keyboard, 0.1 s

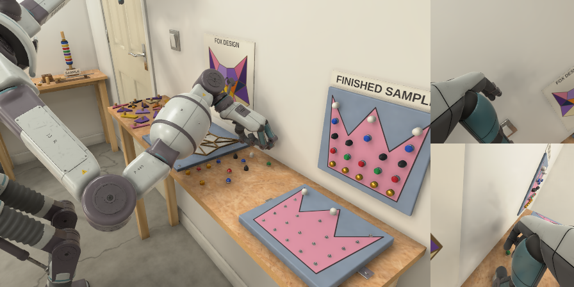R 124 462 868, 24 96 14, 74 -9 -67, 23, tips 24 28 134, 25 89 135, 9 54 93. L -284 0 1247, 30 93 19, -83 36 -42, 119, tips 22 14 152, 30 -130 154, 6 -130 154. Base. Camera 1346, -1 46 89, 100 3 0

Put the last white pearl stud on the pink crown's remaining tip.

R> a2 q1 j1 x9
